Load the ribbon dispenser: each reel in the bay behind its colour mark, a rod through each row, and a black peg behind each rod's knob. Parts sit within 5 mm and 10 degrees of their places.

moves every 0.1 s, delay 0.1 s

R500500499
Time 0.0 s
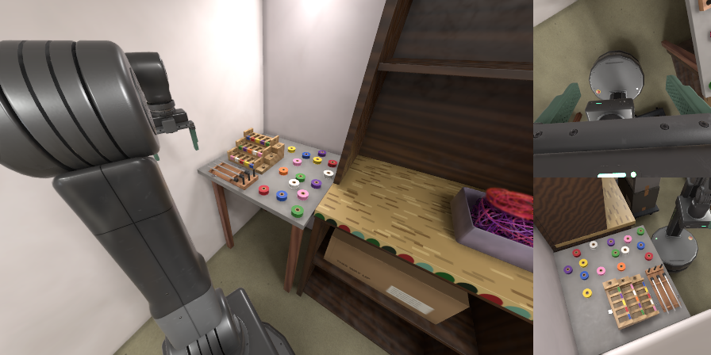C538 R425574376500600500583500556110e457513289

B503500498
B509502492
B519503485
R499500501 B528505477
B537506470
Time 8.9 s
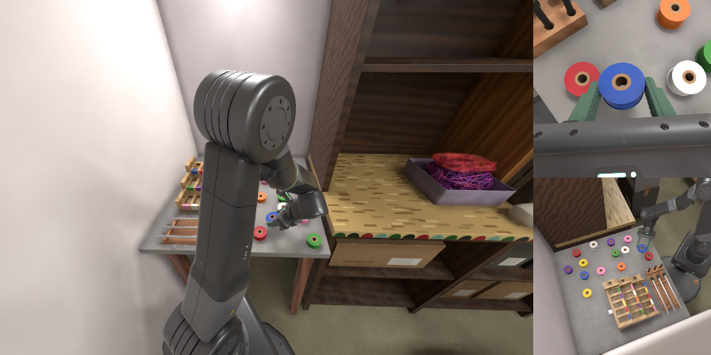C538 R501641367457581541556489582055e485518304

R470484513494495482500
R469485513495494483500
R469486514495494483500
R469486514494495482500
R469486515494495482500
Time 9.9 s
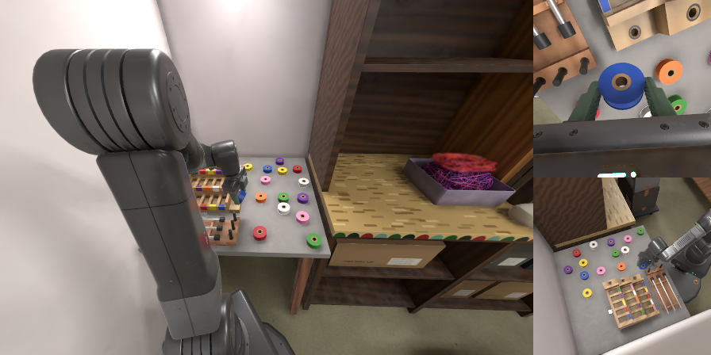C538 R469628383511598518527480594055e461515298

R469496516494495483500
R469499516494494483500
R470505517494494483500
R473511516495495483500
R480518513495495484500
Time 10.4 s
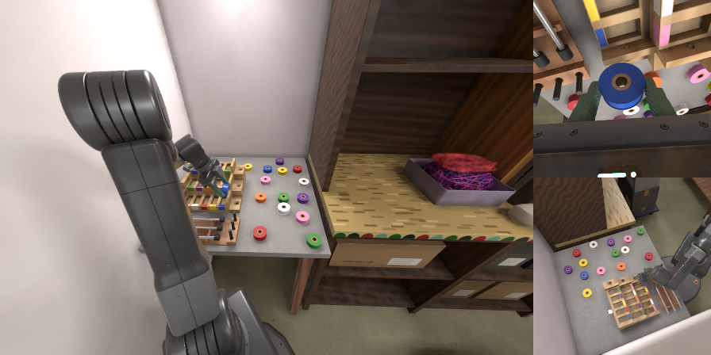C538 R451628393545589509510485598055e444523316

R487522509495495486500
R494517505497497491500
R499509501499499495500
hold
hold
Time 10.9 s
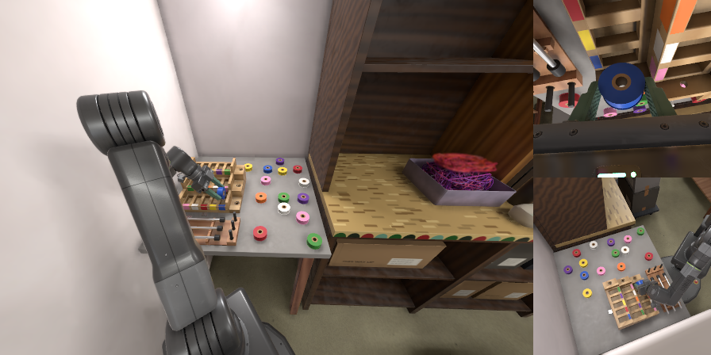C538 R447636396558581507503489599055e436530325

hold
hold
hold
R502500499
hold
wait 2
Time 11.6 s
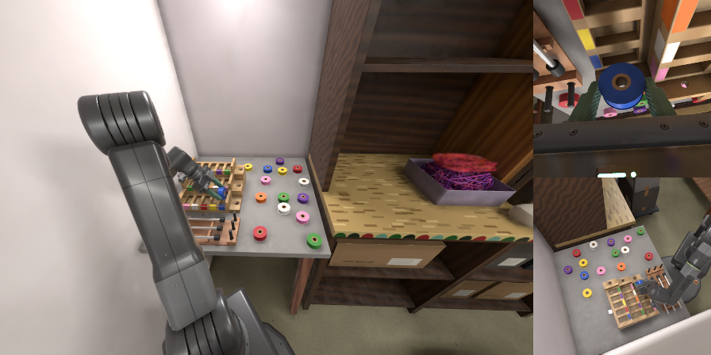C538 R448636396558581507503489599055e436530325

R500504499
R500510500500499500500
R500515500
R501516500
R501512500500500501500
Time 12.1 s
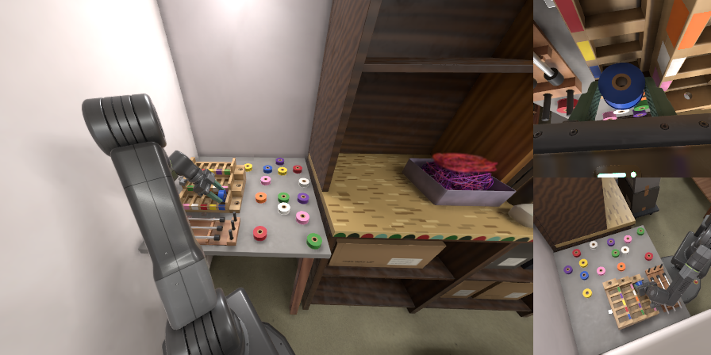C538 R448642397558581507502489599055e434532328

R500507500500500501510
R500503500500500500504
hold
hold
hold
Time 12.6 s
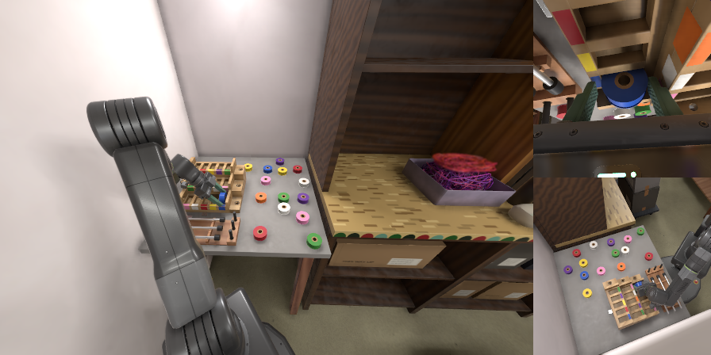C538 R448644397557582507503490599064e434533330

hold
hold
hold
R499493498
R497486497
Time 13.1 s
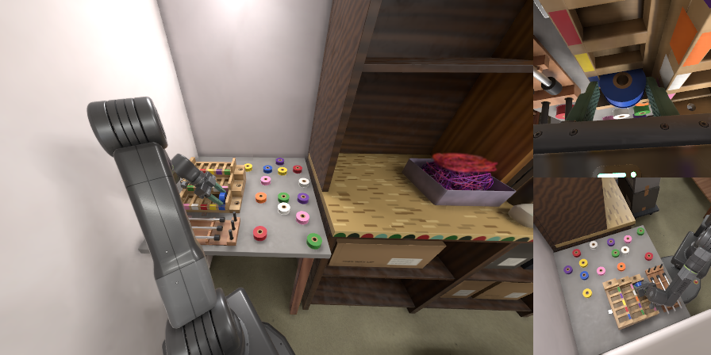C538 R447643397557582507503490599059e434533329

R497477494502502502500
R500472491504505505500
R511473486507508508500
R522479482509510510500
R529485480509511511500
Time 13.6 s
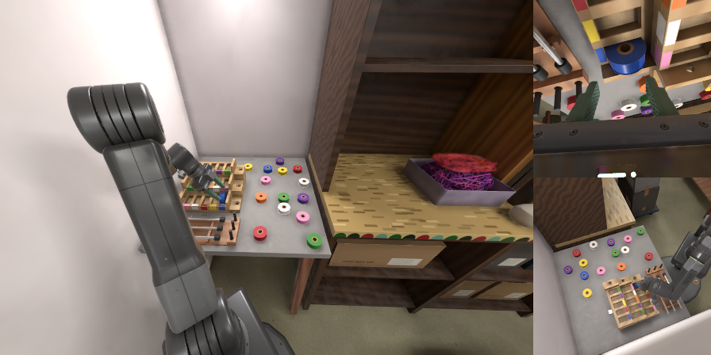C538 R450632392550586509513482598059e440526320

R533490479509511511514
R535495479510511511500
R535496479510511512500
R535497480510511512500
R536498480510511511500
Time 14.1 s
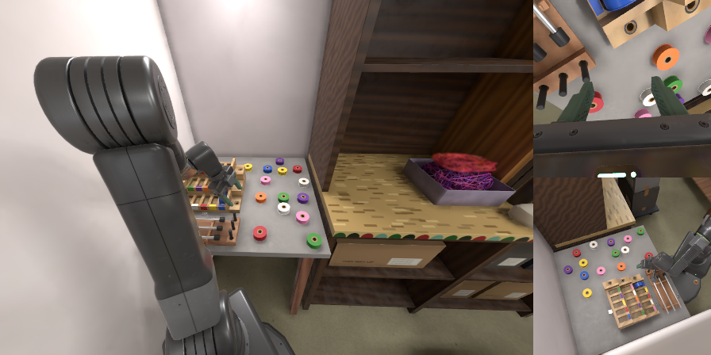C538 R470628381531593518540470586073e457515299

R536500480510511511500
R535500481510511511500
R535501482509511511500
R536502482509511511500
R536502482510511511500
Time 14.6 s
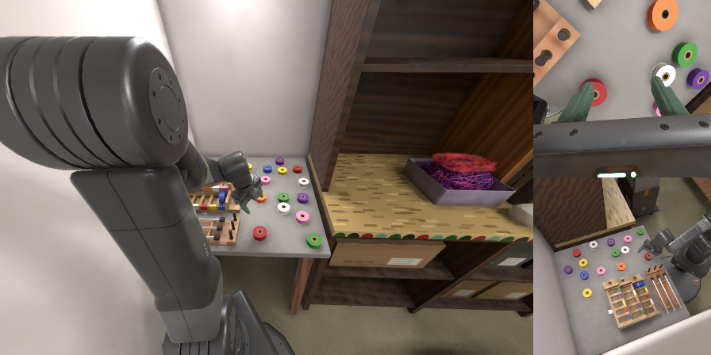C538 R488628372517594529562467571073e464513287

R536502481510511511500
R536503481510511511500
R536504482509511511500
R536505483509511511500
R536505483509511511500
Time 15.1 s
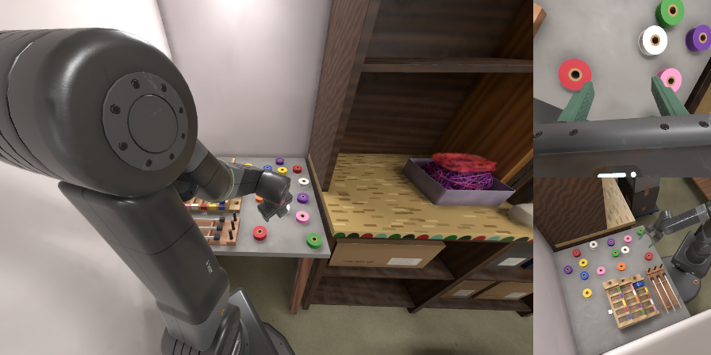C538 R508630362504589545582471550073e467512281

R536506483509511511500
R535507483510511511500
R536508483510511511500
R536510483510511511500
R535512484509511511500
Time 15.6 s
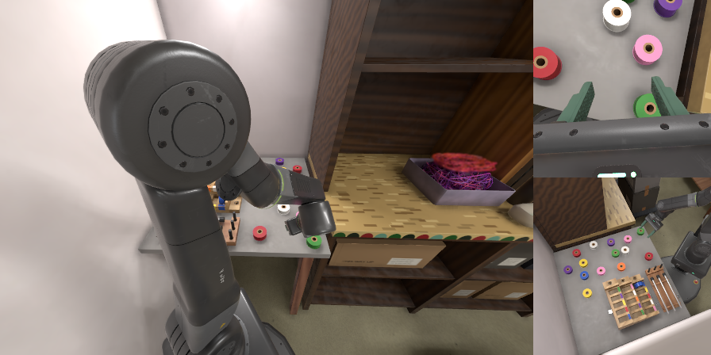C538 R528634352497579561595483527073e477513286

R533514485509511511500
R527517487509510510500
R520518491508508508500
R510513495505505505500
R503507498502503503500
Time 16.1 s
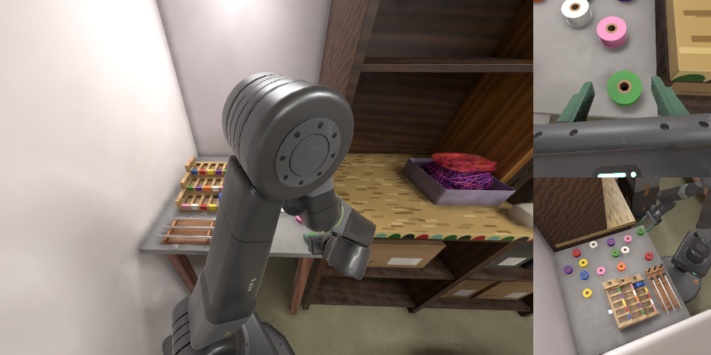C538 R543643346495568573600499508073e500519290

hold
R499501500
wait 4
R498499501
R497499501
hold
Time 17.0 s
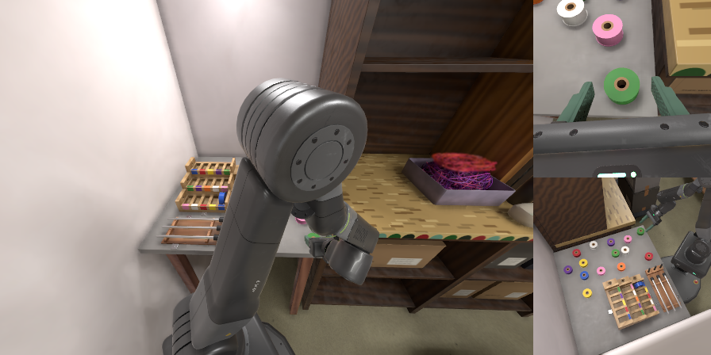C538 R544644345495567574600500506073e504521291

R498500500
hold
hold
R498502503502500500500
R498505507505500500500
R499511508508500500500
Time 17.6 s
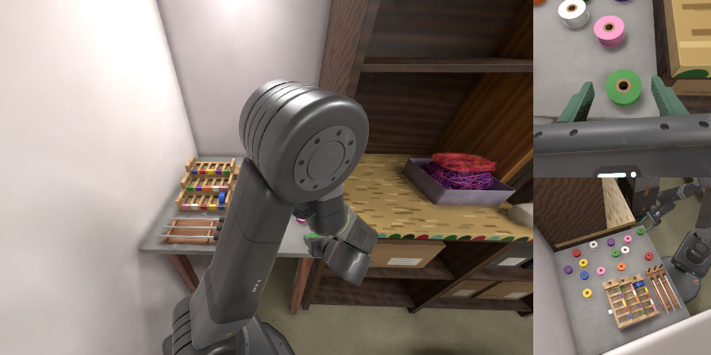C538 R543645346495565576600500506073e505521291

R498516507509500500500
R499518504
R498517501502500500500
R498512500
R499507500
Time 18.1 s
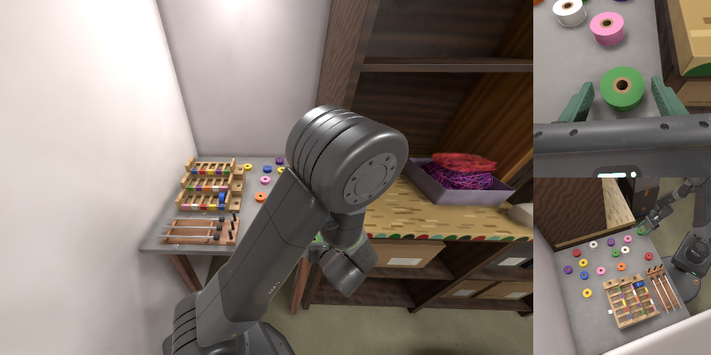C538 R543654349495558582600500506073e519529294

hold
R499500500
R499499500500500500479
hold
R499500500
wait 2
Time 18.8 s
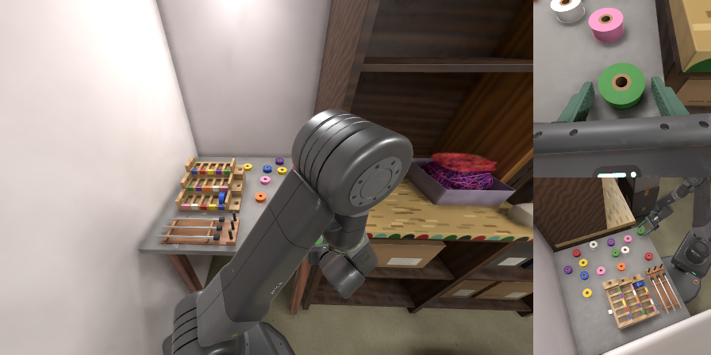C538 R543655349495558582600500506067e520530294

hold
hold
R498499500500500500496
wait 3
R497495501499500501505
R493490503498501502500
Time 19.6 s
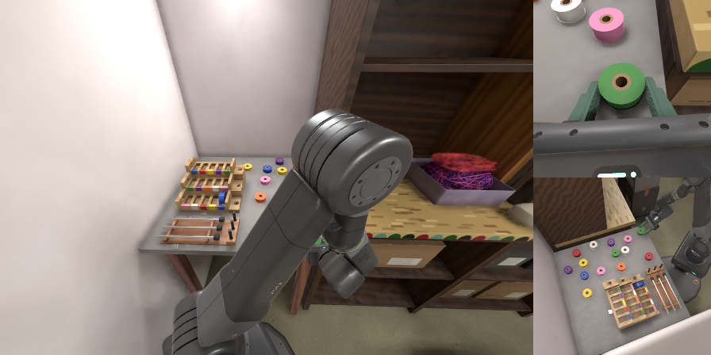C538 R543654349495558582600500506055e520530294

R482484508494503506500
R471480514491504510500
R463480518489504512500
R459484519488505513500
R458486520488505513500
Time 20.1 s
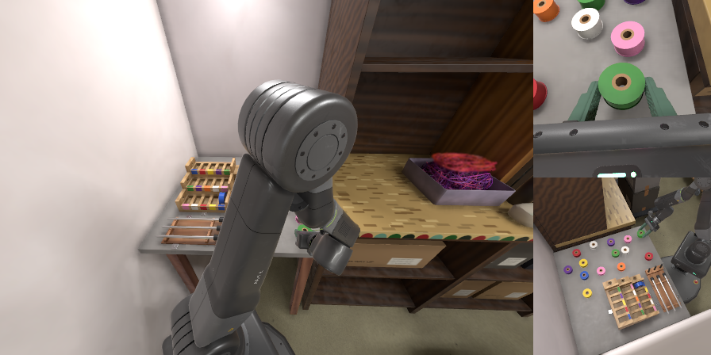C538 R531646354490566574599515500055e502521296

R458486520488505513500
R457487520488505514500
R456487520488505514500
R457488520488506514500
R457488520488506514500
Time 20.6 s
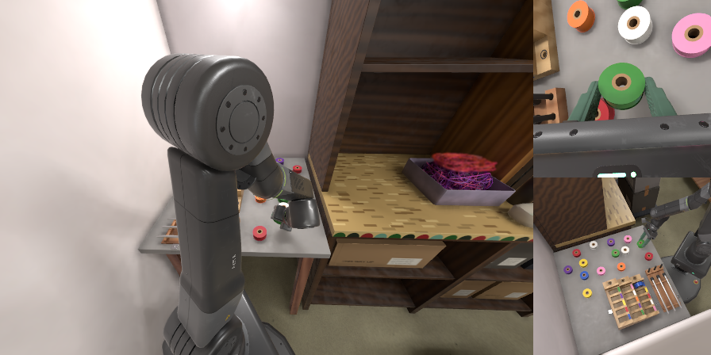C538 R506638367477579557591539483055e479515295

R456489520487506514500
R456488520488506514500
R456488520488507513500
R456489521488508512500
R456490521488510510500
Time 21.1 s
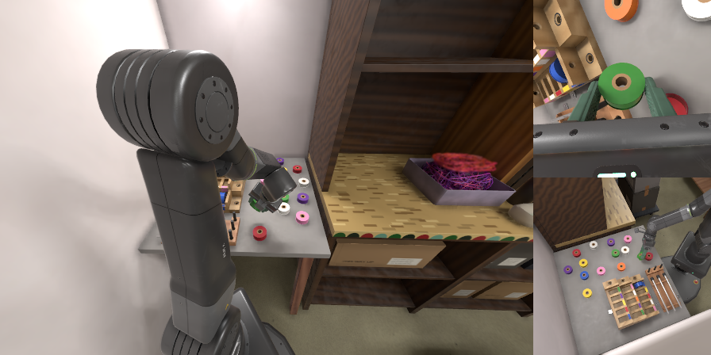C538 R485633377464583542577552464055e473515297

R457490521488511509500
R457490521488512508500
R458490521488512508500
R458491521488513507500
R458492521488513507500
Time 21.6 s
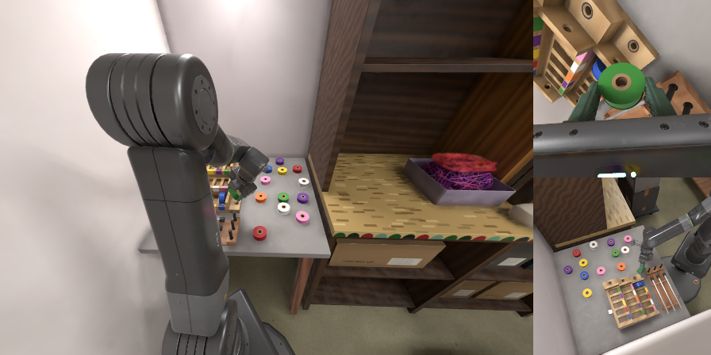C538 R459627390457586530556551435055e466516304

R457492521488513507500
R458492521488513507500
R458493521488513507500
R458493521487512508500
R457494522488512508500
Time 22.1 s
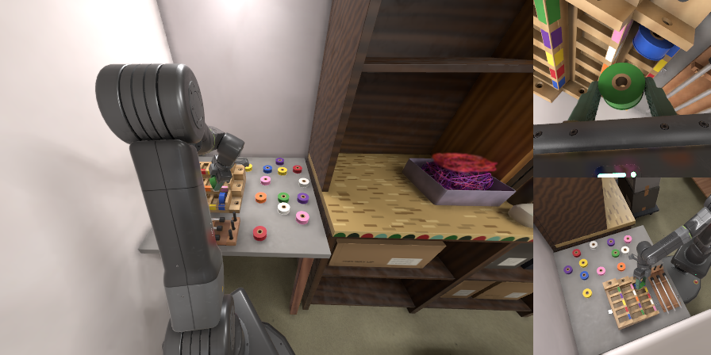C538 R436623402453586520532538413055e459520315

R457496522488513507500
R458498521488513507500
R459501521488512507500
R465506519489511506500
R472509515491510505500
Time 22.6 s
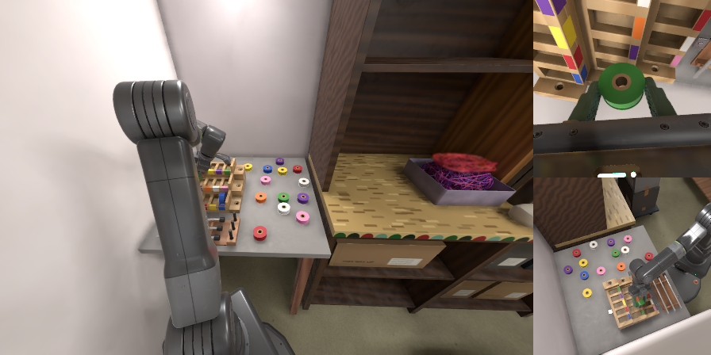C538 R413623415446583511507517402055e451528328

R483507509495507504500
R493504503498503502500
R499502500
hold
hold
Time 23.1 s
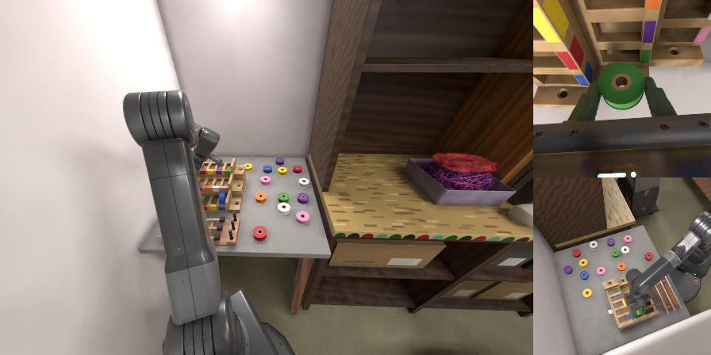C538 R406627418443582510498510401055e449531332

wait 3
R501498497
hold
R501499498
hold
hold
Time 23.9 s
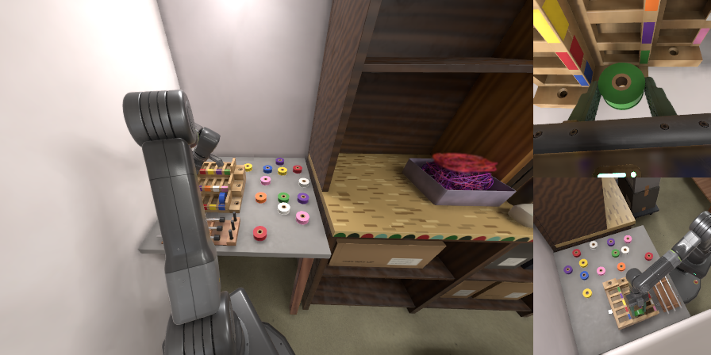C538 R407626418443582510498510401055e449530332

R500504500
R500510500
R500515501
R501516501
R501513500
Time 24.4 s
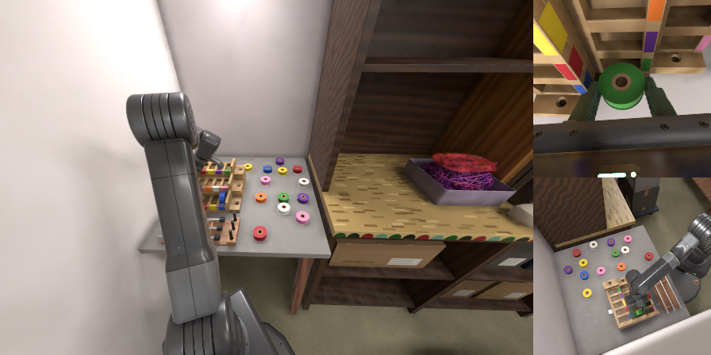C538 R407630419443582510498510401055e448532334

R500507499500501501510
R500502499500501501504
R500500499500500500500
R500499501
hold
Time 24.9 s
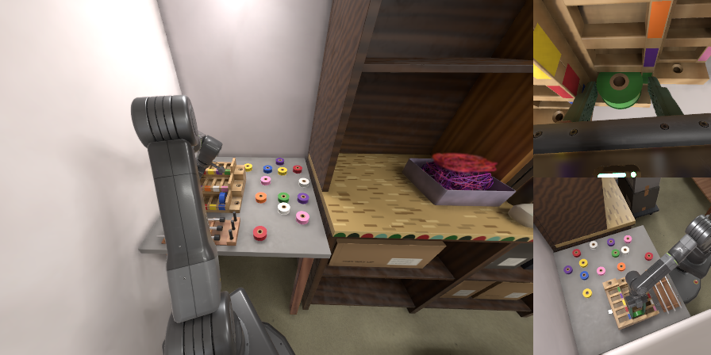C538 R407635419442581510497510401065e448533336

hold
hold
hold
hold
R502493498
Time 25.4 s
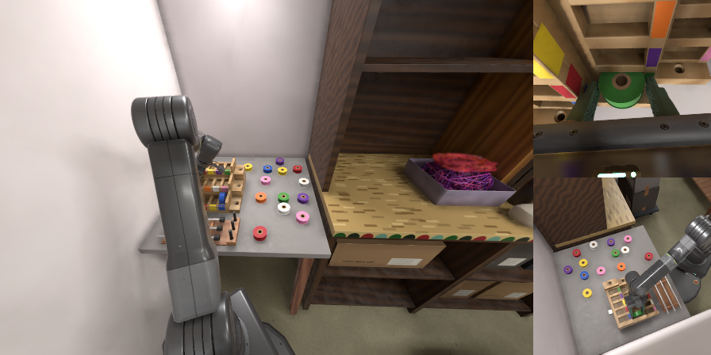C538 R407635419443581510497510401059e448534336

R504487497
R508479495503498499500
R512475493505495498500
R517476489508491498500
R520481485511488497500
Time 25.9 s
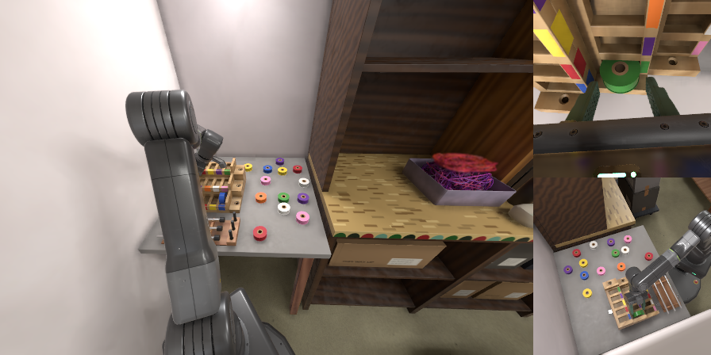C538 R410627417443582511501514401059e451530331

R522487482513488497500
R524491481513487497514
R524494480513487496500
R524496480513487496500
R524498479512487496500
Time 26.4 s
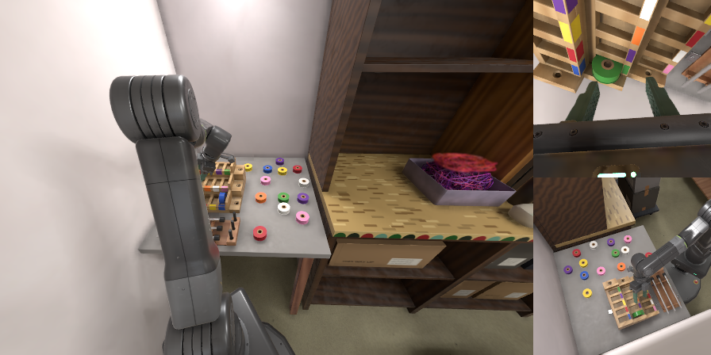C538 R423620409445582517525536410059e457522319

R525499479512487496500
R524500479513487497500
R524501479513487497500
R524501479513487496500
R523502479513487496500
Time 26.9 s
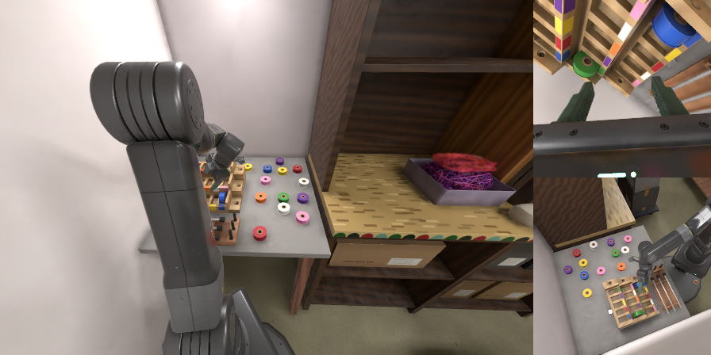C538 R436620398445580524548553430073e462518308

R523503478512487496500
R524503479512487496500
R524504479513487496500
R523504479513487496500
R523505479513488496500
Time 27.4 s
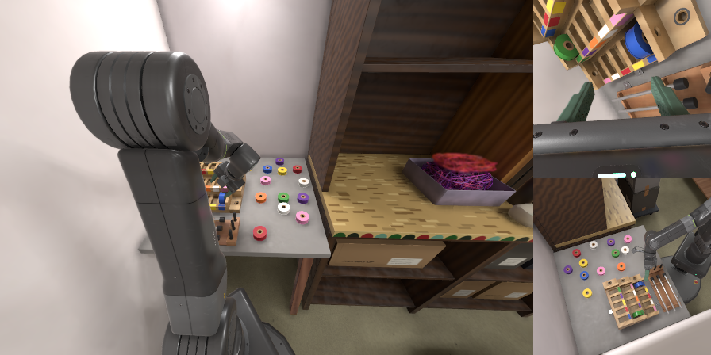C538 R451622385444577530567564462073e467515298

R523506480512489495500
R524507480512490492500
R524507480512492489500
R524508480512494488500
R524509480512494487500
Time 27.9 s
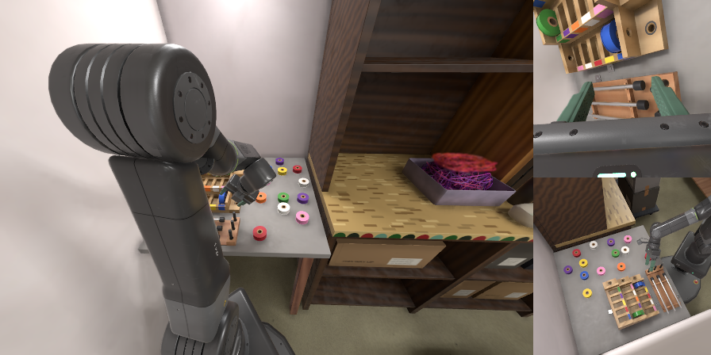C538 R463625376447577537579560488073e469514292

R524509481513494487500
R524509482513494487500
R524510482512494487500
R523511482512495487500
R523512482512495487500
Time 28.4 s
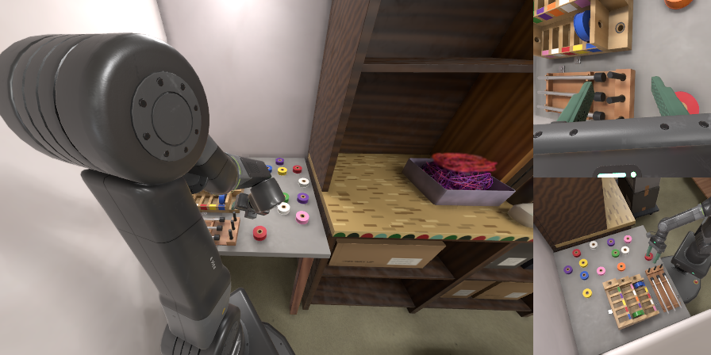C538 R477631364462577552592537512073e469512283

R523513482512494487500
R521515483512494487500
R519517485512494488500
R515518488511494489500
R512517492510495490500
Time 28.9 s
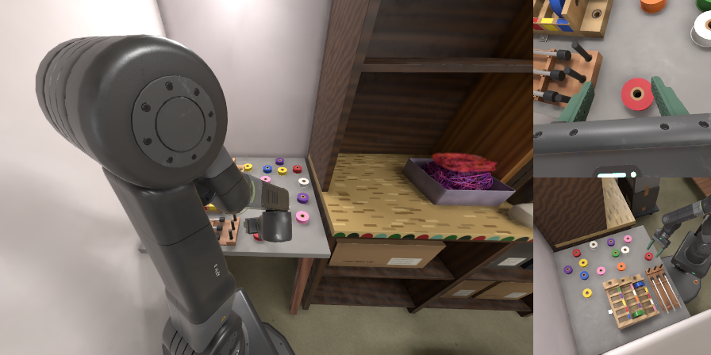C538 R488638356472571565596513526073e474513286

R506512496506497493500
R502506498503499496500
R499502499
hold
hold
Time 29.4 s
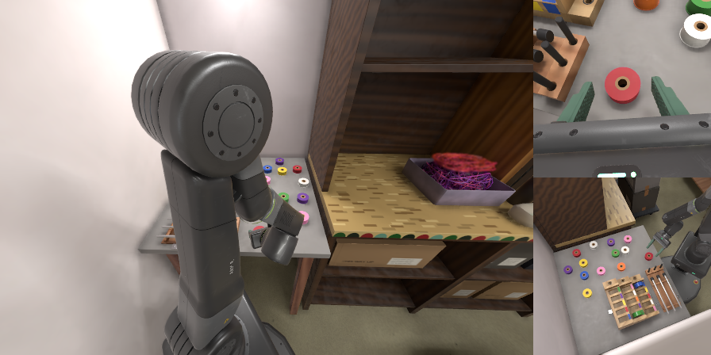C538 R492644354477567571595500531073e482515292

hold
hold
R498500501
hold
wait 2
R498502503502499501500
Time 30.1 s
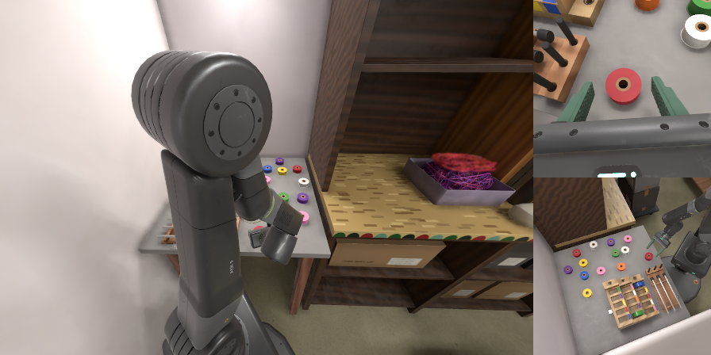C538 R491644354477567570595500531073e482515293

R497505507505499502500
R498512508507500502500
R498517507508500502500
R498518504506500502500
R499517501
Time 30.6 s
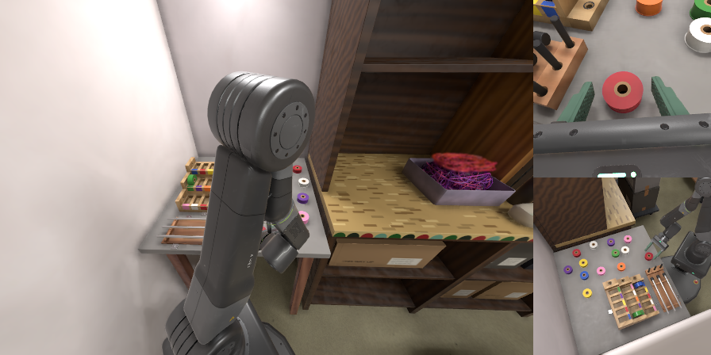C538 R490651358474558577595500532073e500523305

R499512499
R499507499
hold
hold
R499500500500500500479
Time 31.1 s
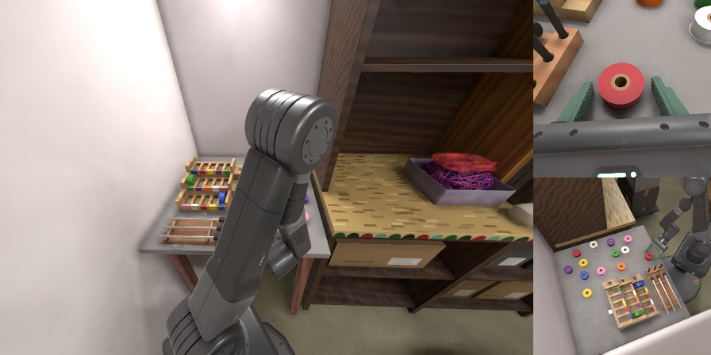C538 R490655358474558578595500532073e505526309

hold
hold
hold
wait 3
R499499499500500500496
hold
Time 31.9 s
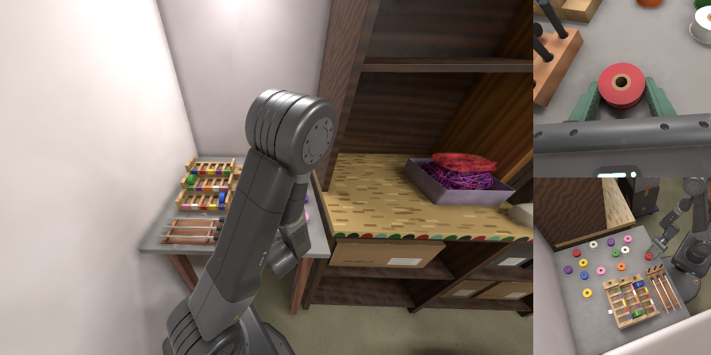C538 R490655358474558577595500532055e506526309

hold
R499500500
R499499500500500500505
R498495500499501501500
R498490500498502502500
R497483500495503505500
R497478500491505509500
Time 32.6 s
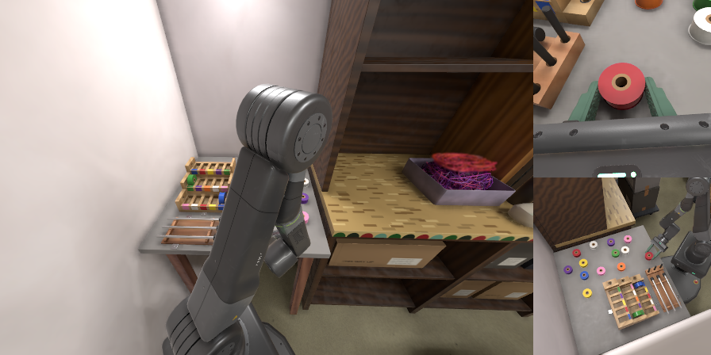C538 R490652358474558577595503530055e501524307

R495475501488506511500
R494475503488507511500
R491476504488508512500
R489477505487508513500
R486478507487507513500
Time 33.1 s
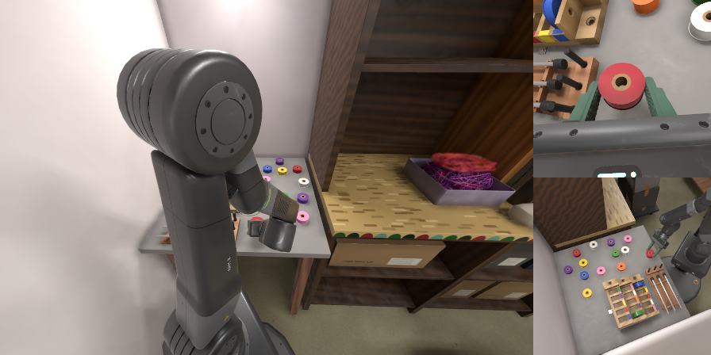C538 R488640359470567567595526516055e478514291

R484480508487507512500
R481483510487508512500
R480485511488508513500
R479487512488507513500
R478489512488507512500
